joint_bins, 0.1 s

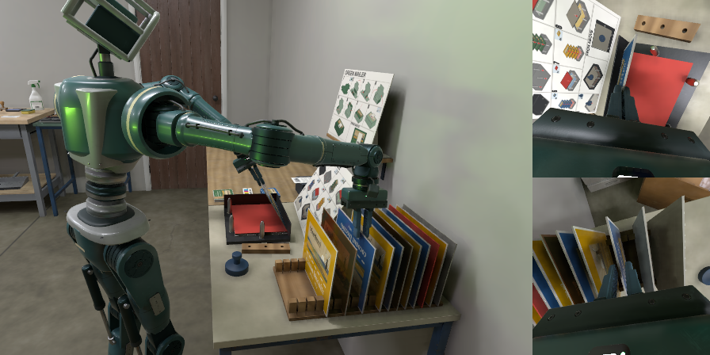R joints 91 84 -103 69 -94 84 117, 352 -658 213, -13 -12 -98, -75 66 2, 15. L joints 99 -11 -122 74 -85 31 -46, 478 -194 199, 25 -46 -85, -65 58 -50, 2. Torso joints 505. Base. Camera -432 -952 651, 73 59 -34, 64 -77 4

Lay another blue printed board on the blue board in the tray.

127 128 128 128 128 127 128 35 128 128 128 127 128 128 128 0 128 128 128 128
